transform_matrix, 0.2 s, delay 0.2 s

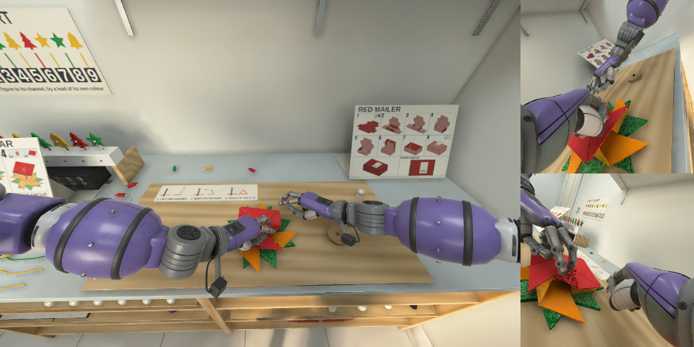R 510 -110 37, 15 44 -89, 70 59 41, 13, tips 27 78 95, 23 106 124, 6 107 125, -10 41 66. L 410 13 47, 15 -23 -96, -70 67 -27, 14, tips 27 -78 96, 25 -106 124, 4 -109 124, -10 -40 66. Base. Head 0 41. Camera 174 0 512, 76 0 -65, 0 -100 0
right matrix: -0.702 0.696 0.151 0.510 0.679 0.590 0.437 -0.110 0.215 0.410 -0.887 0.037; gripper: 0.013; thumb: 0.027 0.078 0.095; index: 0.023 0.106 0.124; middle: 0.006 0.107 0.125; ring: -0.010 0.041 0.066
left matrix: -0.702 -0.697 0.148 0.410 -0.710 0.666 -0.229 0.013 0.061 -0.266 -0.962 0.047; gripper: 0.014; thumb: 0.027 -0.078 0.096; index: 0.025 -0.106 0.124; middle: 0.004 -0.109 0.124; ring: -0.010 -0.040 0.066
base: 0.000 0.000 0.000
head: 0.001 0.712

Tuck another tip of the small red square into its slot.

right matrix: -0.705 0.692 0.153 0.511 0.676 0.592 0.438 -0.111 0.212 0.413 -0.886 0.033; thumb: 0.027 0.079 0.096; index: 0.023 0.105 0.124; middle: 0.007 0.107 0.125
left matrix: -0.701 -0.699 0.140 0.410 -0.710 0.668 -0.222 0.013 0.062 -0.255 -0.965 0.045; gripper: 0.012; index: 0.023 -0.104 0.125; middle: 0.006 -0.105 0.125; ring: -0.010 -0.040 0.065
